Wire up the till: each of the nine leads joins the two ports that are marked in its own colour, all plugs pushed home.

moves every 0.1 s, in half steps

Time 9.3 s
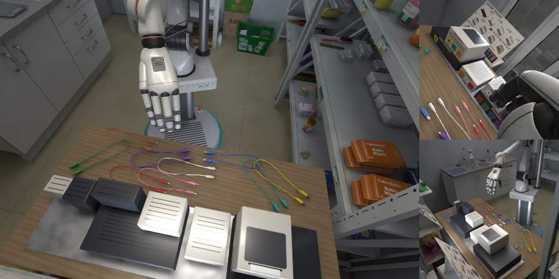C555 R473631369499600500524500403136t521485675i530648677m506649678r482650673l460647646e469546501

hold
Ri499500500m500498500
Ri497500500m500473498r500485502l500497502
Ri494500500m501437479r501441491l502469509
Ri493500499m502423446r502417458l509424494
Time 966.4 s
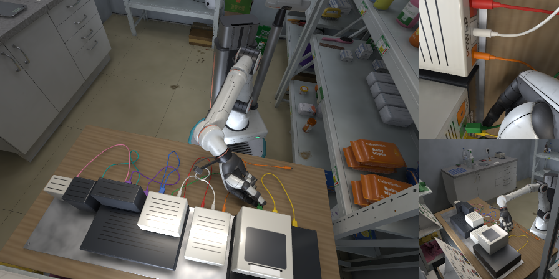C555 R551677305575503434501600505005t520548676i523586678m509563600r486558587l469557579e548632444

Rt501499500m499500503
Rt501502501i500496500m500499505r500501505l501500503
R494500502t501504500i500499499
R488502501t501505500
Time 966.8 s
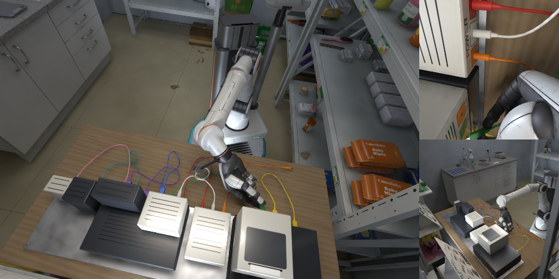C555 R550677305575503434501600506004t521549677i522585678m509562605r486557593l470556585e547632444

R490502499t501505498i501494498r500501500
Rt501507498i501490498m500500497r500501497l500500498
R501498502m500500496r500500496l500500496
Rm500500495r500500496
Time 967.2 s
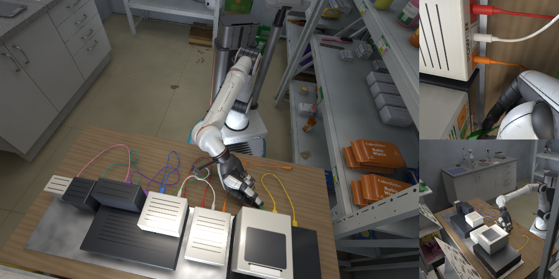C555 R549677305575503434501600506000t521552676i523581678m509562602r486557590l470556582e547632443

Rm500500496r500501497l501501497
Rt501505498i501494498m500500496r500501496l501501497
Rm500500496r500501496l501501497
Rm500500496r499501496l500501497
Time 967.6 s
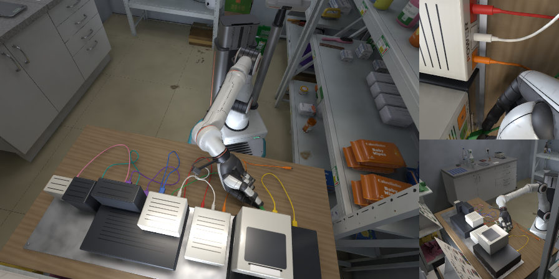C555 R549677305575503434501600506000t522551676i523580677m509562597r486558586l470557578e547632443

Rm500500496r499501496l500501497
R499500503m500500496r499501496l500501497
R497498514499498503500t500505499i500496499m500500496r500501497l500501497
R497496524498498508500m500501497r500502498
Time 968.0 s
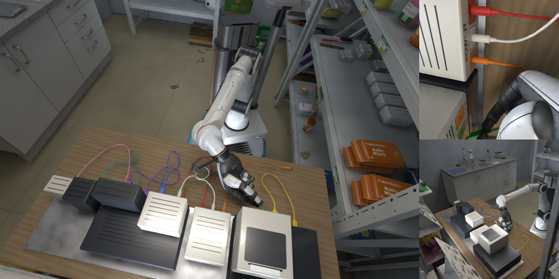C555 R549677306575504434500600505000t522551676i523580677m510563592r486559581l469559574e547632444

R497494524497496521500t500504499
R498494518497494531500t500505499r500501500l501500500
R497492514496494534500t500504499m500500501
R499492513496494534500t501505499i501495499m499500500
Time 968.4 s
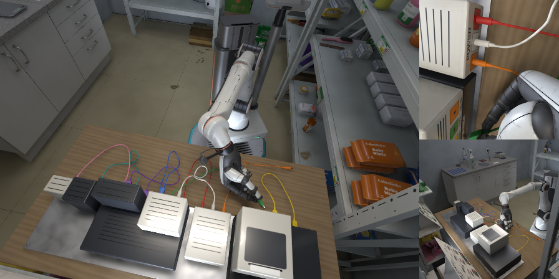C555 R548677310576519437478597502000t521552676i523580678m510564592r486560581l469559574e550630449

R497492514497492536500t501507498i501493498m500500499r499501499l500500499
R500494514497492536500t500508498i501492498m500500498
R500496514496494534500t500509497i501491497
R499498513496494534500t500505499
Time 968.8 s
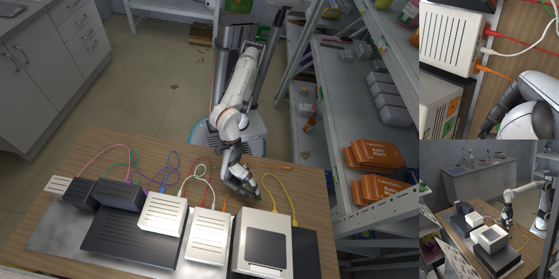C555 R548677313572536441453588497000t522557675i524575676m509564590r485561580l469559573e553629453

R497498514497494536500t501505498i501495498
R499498510499496527500t500499502i500502502m499498516r501496514l501496512
R502496506499498513500
R499500503t499500502i499500502l501498509
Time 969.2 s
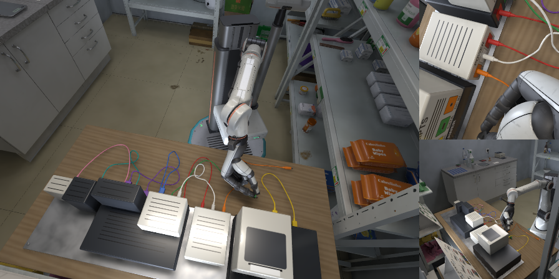C555 R547678315567547442440580495000t522556676i524577678m509561603r486557591l469555582e555629457

Rt500504500i500496500m500501503
Rt500505500i501494499
R501498502t500506500i501494499
Rt500502499i500497499
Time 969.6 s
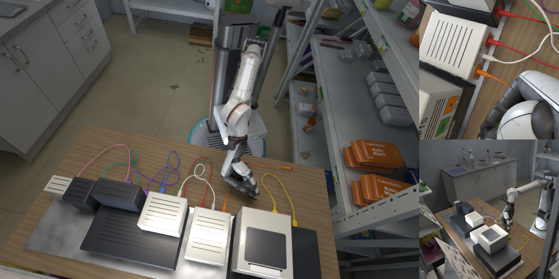C555 R547678315567547442440580495000t521558678i523575679m509562606r486557594l470555585e555629457

R498498504499496506500t500499499i500499499
R493498507497490514500t500494499i499507500
R491496511496486519500t500491499i498515501
R489496512495484525500t500491499i498518501
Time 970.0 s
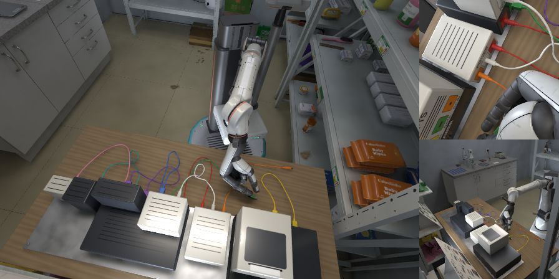C555 R546678317566553447432573488002t521549677i522583679m509562606r486557594l470555585e555629458

R488498515494482528500i499509500
R487498516494482528500t500497500
R487496516494480528500i500499499
R488496515494482528500
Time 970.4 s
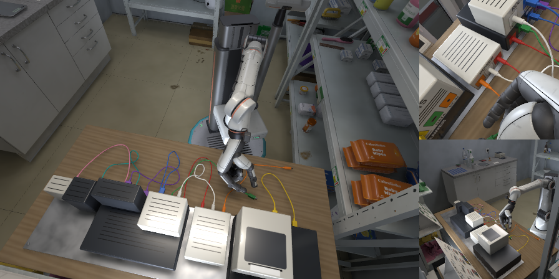C555 R543678320561564454421556475009t521545677i522587678m509562606r486557594l470555585e556628462

R488500515494482528500
R489498517494482528500
R489498517494482528500
R489498517494482528500
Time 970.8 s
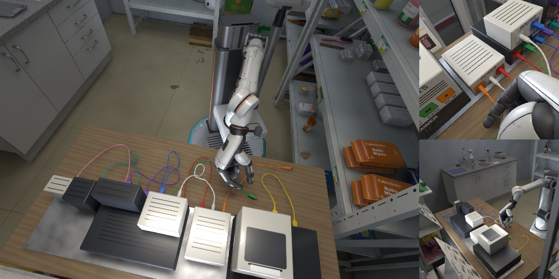C555 R540678324553575459416538461009t521545677i522587678m509562606r486557594l470555585e558628467

R488498515494482528500
R488498515494480528500
R489498517494482528500
R489498517494482528500
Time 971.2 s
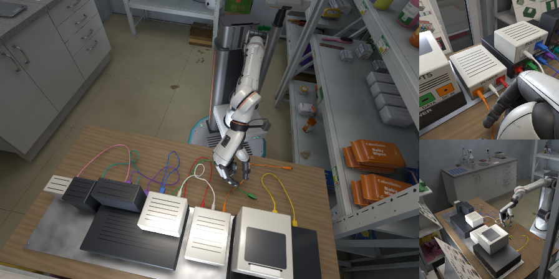C555 R537678327542583463417518448009t521545677i522587678m509562606r486557594l470555585e559628472

R491498518494482528500
R489500517496482527500
R493500514496484522500
R495500511497490517500
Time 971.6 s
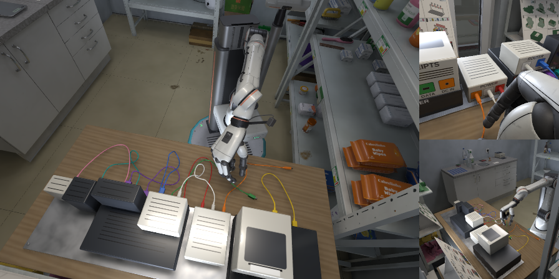C555 R534679330530589465422502437009t521545677i522587678m509562606r486557594l470555585e560629478

R497500507498494508500
hold
hold
R503506498500494500500t500501500
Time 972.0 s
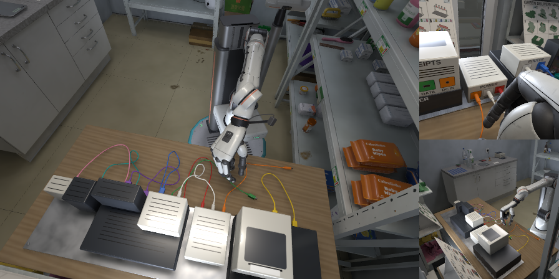C555 R534679331529589465423500436009t521545677i522587678m509562606r486557594l470555585e560629479

R508514494500484500500
R514524493500476500500
R518526491499470498500
R521528491499468498500
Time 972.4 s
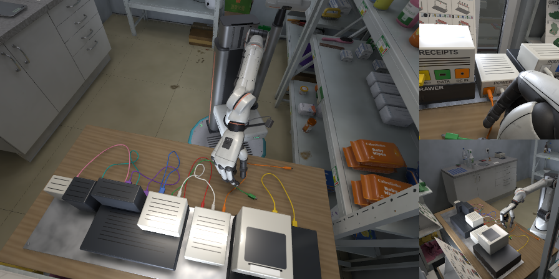C555 R538684329535589472437500422008t521546677i522587678m509562606r486557594l470555585e560629477

R519528489499470498500
R516522492499476498500
R511516495499484498500
R506506498499492498500
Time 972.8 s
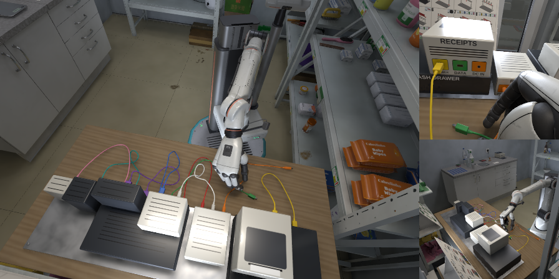C555 R541689328540589478450500413008t521546677i522587678m509562606r486557594l470555585e559628473

hold
hold
hold
R514500488
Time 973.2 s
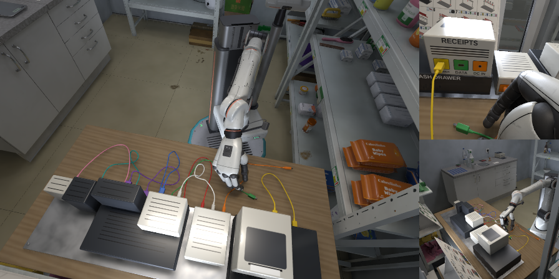C555 R541689328540589478451500413008t521546677i522587678m509562606r486557594l470555585e559628472

R528504474
R539514464
R539520464
R525530476
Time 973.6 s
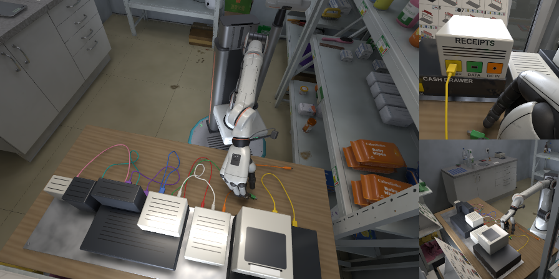C555 R549692321540589478451501413008t521546677i522587678m509562606r486557594l470555585e558628467

R511534491
R502526499
R499514503
R499504503
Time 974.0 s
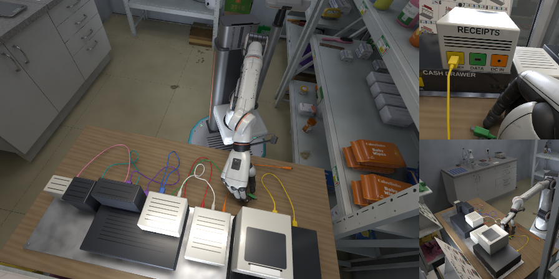C555 R550697320540589478451500413008t521546677i522587678m509562606r486557594l470555585e557628466

R498502501
hold
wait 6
R502498499
R503500498
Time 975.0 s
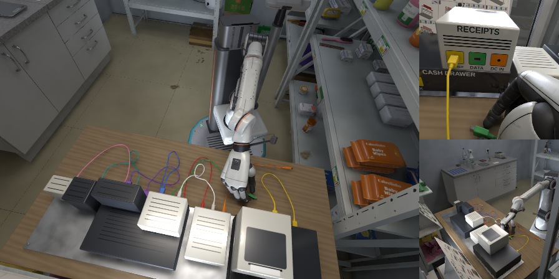C555 R550698320540589478451500413008t521546677i522587678m509562606r486557594l470555585e557628466

hold
hold
R501500502
hold
Rt500499500
hold
hold
R500498500
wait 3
Rt500505500i500495500
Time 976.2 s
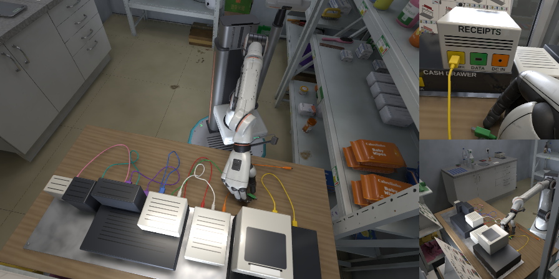C555 R550698320540589478451500413008t521545676i522587678m509562606r486557594l470555585e557628466

hold
Rt500505500i500495500
Rt500504500i501495500
Rt500504500i501495500
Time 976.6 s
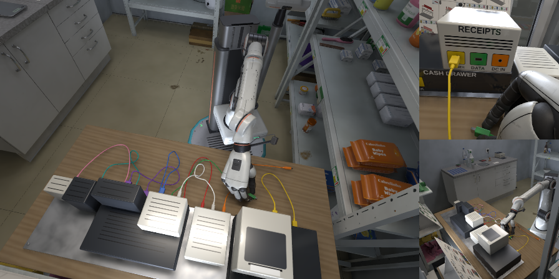C555 R550698320540589478451500413000t521551677i523581679m509562606r486557594l470555585e557628466

Rt500501499i500497499
Rt501507498i501492497m500500497r499501497l500501498
Rt501513496i502487495m500499495r500500496l501501496
Rt501515495i502486495r500500496
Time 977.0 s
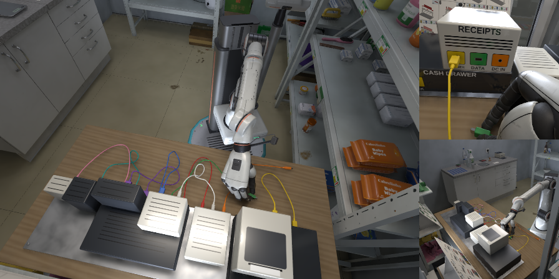C555 R550698320540589478451500413000t521551676i523580678m509562602r486557591l470556582e557628466

Rt501515495m500500495r500500496l501501496
Rm500500495r500500496l501501497
Rt502514496i503486495r500500496l501501497
Rm500500496r500501496l500501497
